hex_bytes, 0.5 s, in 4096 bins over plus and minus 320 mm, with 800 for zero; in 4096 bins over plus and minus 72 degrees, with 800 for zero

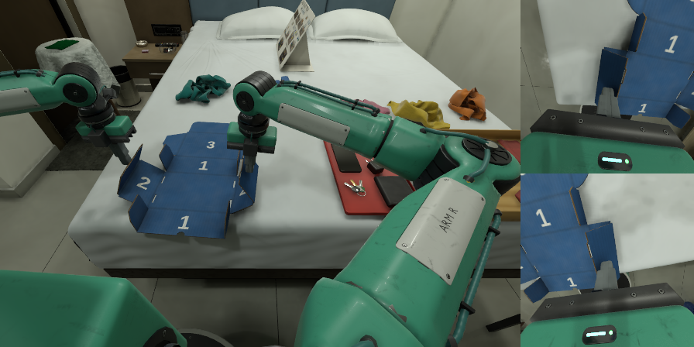R -20 443 455, -7 100 1, 99 7 -7, 0. L -353 442 478, 8 100 0, 99 -8 -7, 0. Base. Camera 1262, 1 72 70, 100 -2 0

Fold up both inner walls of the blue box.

7FF6B8892829806800FFF7FC9498977DB7FF809FFF800800800
